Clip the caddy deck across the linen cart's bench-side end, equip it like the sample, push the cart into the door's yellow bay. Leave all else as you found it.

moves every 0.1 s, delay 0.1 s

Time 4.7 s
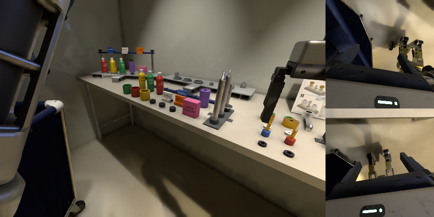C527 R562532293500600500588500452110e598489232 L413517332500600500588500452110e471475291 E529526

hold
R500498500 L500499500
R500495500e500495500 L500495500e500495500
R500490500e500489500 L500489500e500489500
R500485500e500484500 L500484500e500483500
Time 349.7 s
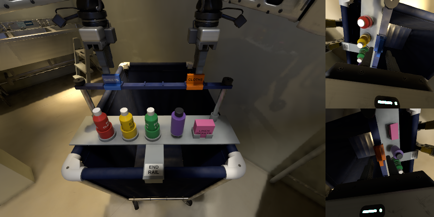C542 R530549353500600501501501400036e575507298 L455548352500600500500500600036e416504293 E500542

hold
hold
hold
B500500499
B500500494
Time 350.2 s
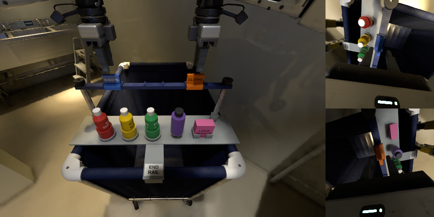C542 R530547353500600500501500400036e575506298 L455547352500600500500500600036e416504293 E500542

B500500487
B500500480
R501500500 L501500500 B500500473
B500500467
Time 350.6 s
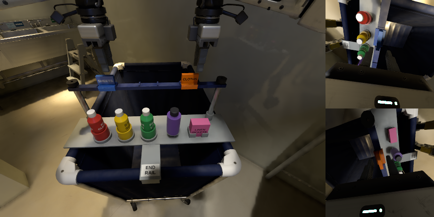C542 R530547353500600500501500400036e574506299 L455547352500600500500500600036e415504292 E500542

B500500461
B500500455
R501500500500501500500 L501500500 B500500449
B500500444
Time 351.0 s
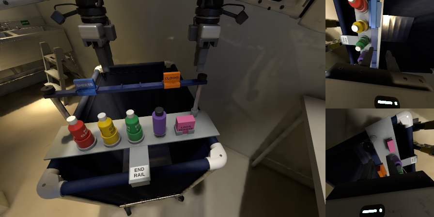C542 R531547353500600500501500400036e574506299 L455547352500600500500500600036e415504291 E500542

B500500439
B500500434
B500500430
B500500427
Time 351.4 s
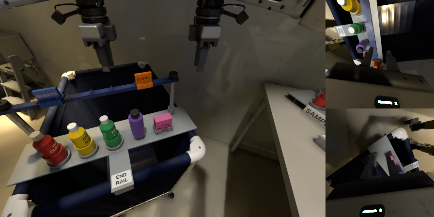C542 R531547353500600500500500400036e573506300 L456547352500600500500500600036e414504291 E500542

B500500424
L501500500 B500500421
B500500419
R501500500 B500500418
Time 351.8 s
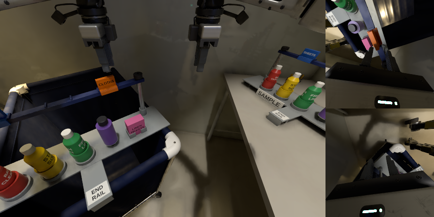C543 R531547353500600500500500400036e575506298 L456547352500600500500500600036e416504293 E500542

B500500418
B500500417
B500500417
B500500418
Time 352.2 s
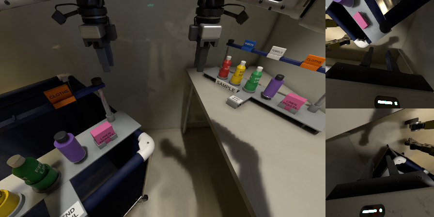C543 R531547353500600500500500400036e573506300 L456547352500600500500500600036e414504290 E500542

B500500420
B500500421
B500500424
B500500427
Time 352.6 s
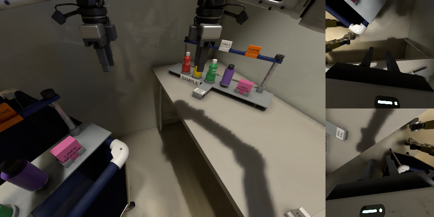C543 R531547353500600500500500400036e573506300 L456547352500600500500500600036e414504291 E500542

B500500431
L499500500 B500500435
B500500439
B500500444
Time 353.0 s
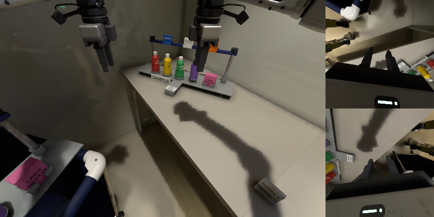C542 R531547353500600500500500400036e574506299 L456547352500600500500500600036e414504291 E500542

R499500500 B500500449
B500500455
L499500500 B500500461
B500500467
